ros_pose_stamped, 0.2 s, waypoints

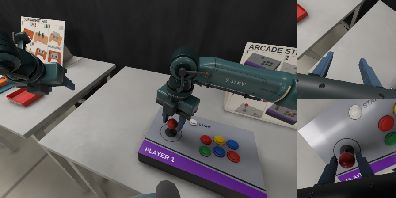R 410 -35 105, 0 1 -100, -56 -83 -1, 43. L 436 329 200, 59 15 -79, 24 -97 0, 60. Base. Camera 114 10 455, 76 9 -65, 11 -99 0
right_pose: {position: {x: 0.4100, y: -0.0349, z: 0.1054}, orientation: {x: -0.957, y: 0.291, z: 0.002, w: 0.006}}
right_gripper: {position: 0.0427}
left_pose: {position: {x: 0.4361, y: 0.3289, z: 0.2001}, orientation: {x: -0.939, y: -0.115, z: -0.321, w: 0.041}}
left_gripper: {position: 0.0601}
base: {forward: 0.0000, left: 0.0000, turn_left: 0.000}

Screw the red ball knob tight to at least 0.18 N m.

right_pose: {position: {x: 0.4100, y: -0.0355, z: 0.1054}, orientation: {x: -0.997, y: 0.080, z: -0.001, w: 0.006}}
left_pose: {position: {x: 0.4363, y: 0.3289, z: 0.2003}, orientation: {x: -0.940, y: -0.114, z: -0.320, w: 0.040}}
base: {forward: 0.0000, left: 0.0002, turn_left: 0.000}
